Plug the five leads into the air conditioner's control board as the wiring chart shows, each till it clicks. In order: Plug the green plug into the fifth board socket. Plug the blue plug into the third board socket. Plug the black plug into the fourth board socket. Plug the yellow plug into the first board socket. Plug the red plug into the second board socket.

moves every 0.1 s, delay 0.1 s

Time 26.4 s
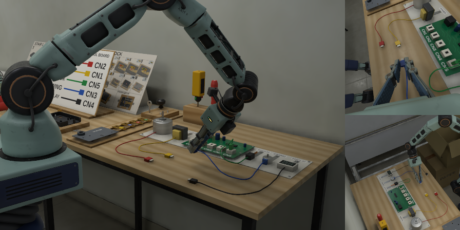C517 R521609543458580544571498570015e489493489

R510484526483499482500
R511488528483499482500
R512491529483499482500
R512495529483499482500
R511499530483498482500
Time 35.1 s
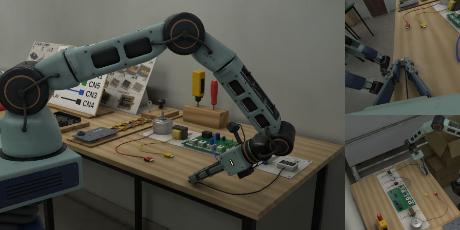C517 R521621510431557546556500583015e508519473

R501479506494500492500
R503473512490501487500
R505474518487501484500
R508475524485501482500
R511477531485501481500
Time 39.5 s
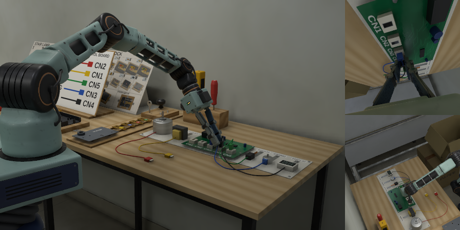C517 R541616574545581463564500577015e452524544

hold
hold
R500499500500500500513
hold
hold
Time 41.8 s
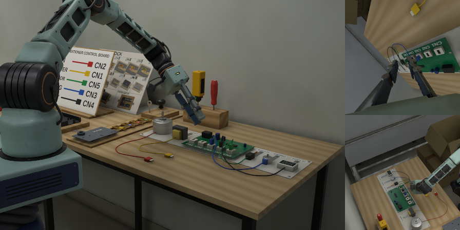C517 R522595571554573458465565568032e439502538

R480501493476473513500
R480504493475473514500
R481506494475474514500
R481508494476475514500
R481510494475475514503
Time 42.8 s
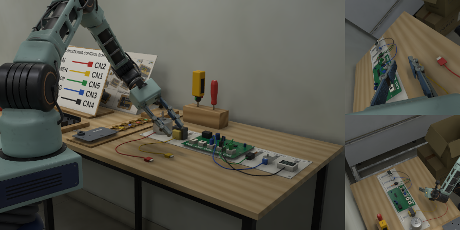C517 R502603565563561453425533443039e433500538

R490523497479482512500
R494524498488489507500
R496523499496496503500
R498514500
R499505500500500500500
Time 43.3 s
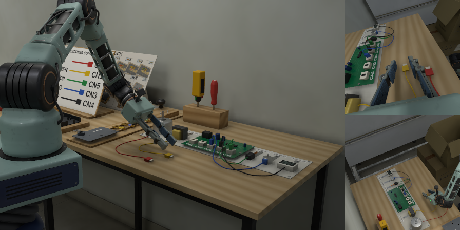C517 R497614563566557451441500419039e433508543

hold
hold
R500505500500501500494
R499510500
R498511500
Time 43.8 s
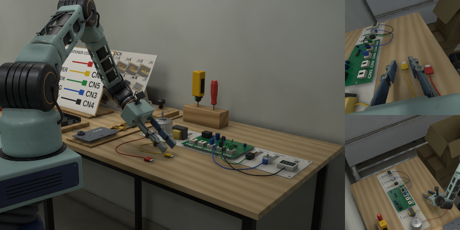C517 R497617563566557451441500420037e433510544

R498509500
R499507500
R500504500
R500502500
hold
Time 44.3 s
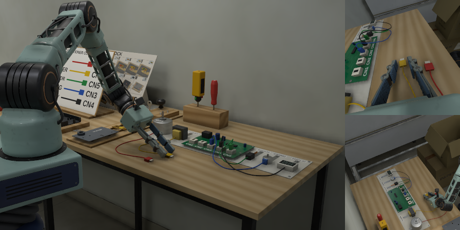C517 R496622563566557451440500420033e433513545

R500500500500500500467
hold
hold
hold
hold
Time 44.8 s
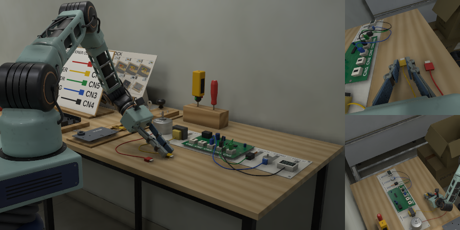C517 R496622563566557451440500420021e433513545

hold
hold
hold
R502489500503500504500
R504478501506501508500
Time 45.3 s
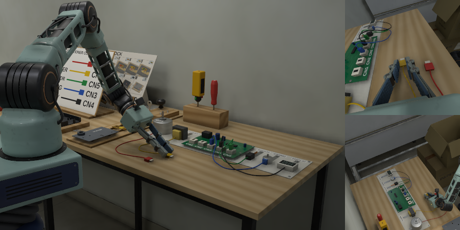C517 R496622563565558451440499420021e433513545

R506473504510501513500
R509475506513501516500
R512476509514501518500
R514478511515501519500
R516480514516501520500
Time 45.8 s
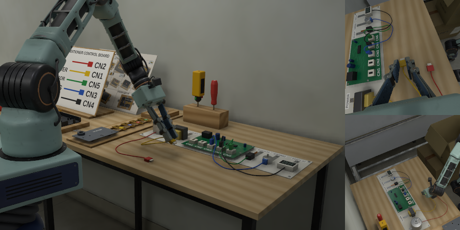C517 R501608567545582466439500420021e445493531

R518483515516501520500
R519488517516501519500
R520491518515501519500
R520495518516500519500
R520499517516500520500
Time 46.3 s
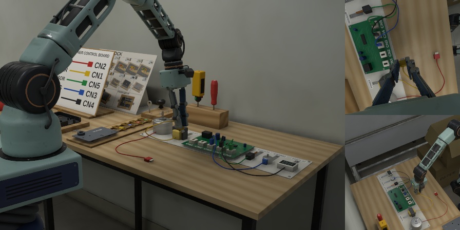C517 R511600576510599492438500422021e465488515

R519503516516501520500
R519507516516501520500
R518510514516501519500
R516512512516501519500
R513515509515501518500
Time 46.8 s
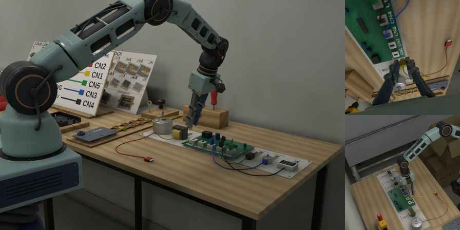C517 R521602585474594521437499422021e488502506

R511517506514501516500
R507518505509501511500
R504518504505501505500
R501512502
R500504500500500500500
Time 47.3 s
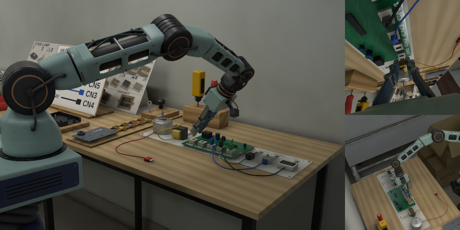C517 R525611588455581537436500423021e500523501

hold
hold
hold
R500503500
R500506500
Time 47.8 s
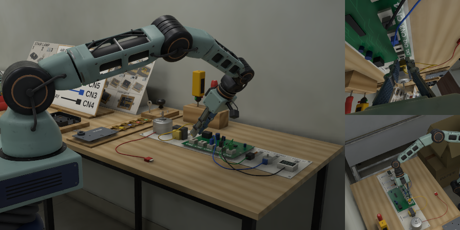C517 R525611588455582537436499423021e500524502

R500507500
R500507499
R500509499
R499510498
R499510498499500500500
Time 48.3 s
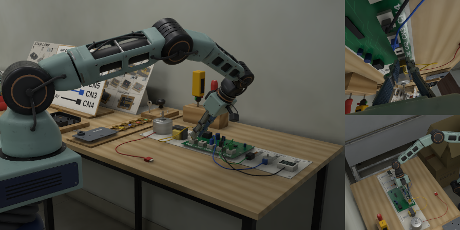C517 R525614588455581538436500423021e501526502

hold
hold
R499511499
R499514498
R499514498
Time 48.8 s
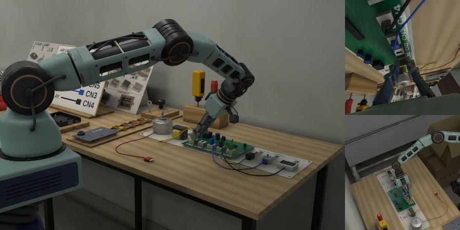C517 R525615588455581538436500423021e501526501

R499512498
hold
R499511498
R499508499
R500504499
R500502500
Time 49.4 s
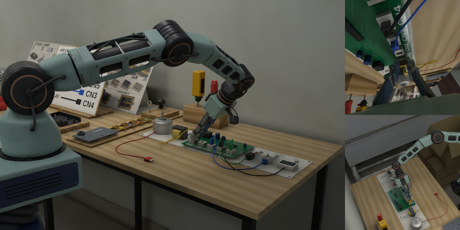C517 R525616588455581538436500423021e501527501

R500500500
R500499500
hold
hold
R500499500500500500513
hold
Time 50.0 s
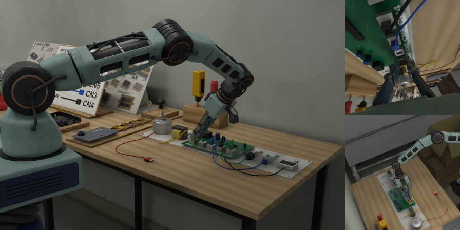C517 R525615588455581537436499423021e501526502

hold
hold
hold
hold
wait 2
R501487496
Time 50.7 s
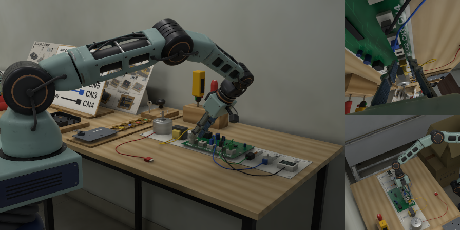C517 R525615588455581537436499423034e501526502

R501473491498500499500
R495467488493500492500
R487470487487499486500
R480474485484499482500
R476479483482500480500
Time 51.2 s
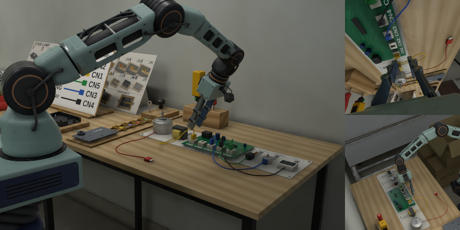C517 R522601582468591526436499423034e495509500

R472484482482500480500
R470489481482500480503
R468494480481500479500
R466497480481499479504
R466502480481499480500
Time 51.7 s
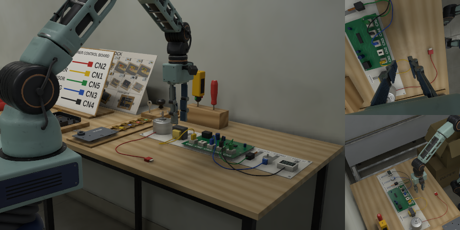C517 R508595572502600497435499424037e468484507

R467506479481500480500
R468511480482500480500
R470515482482500479500
R472520483481500479500
R475523485481500479500
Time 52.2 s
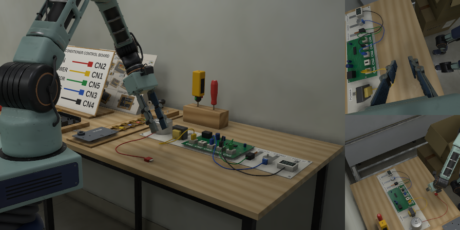C517 R489600560543582463436499424038e445482520

R481526488484500481500
R485529491486500485500
R491528494492500491500
R495524496
R498514498500500500500
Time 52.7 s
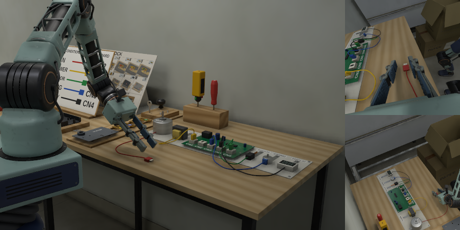C517 R481614555562557446435499424038e431502540

hold
hold
hold
R500505500500501500495
R499510499500502500500
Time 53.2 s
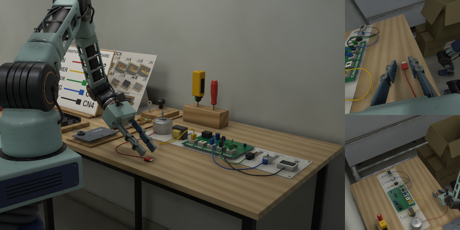C517 R480617554562557447435499424038e431505541

R499511499
R500509500
R500506500
R500504500
R500502500
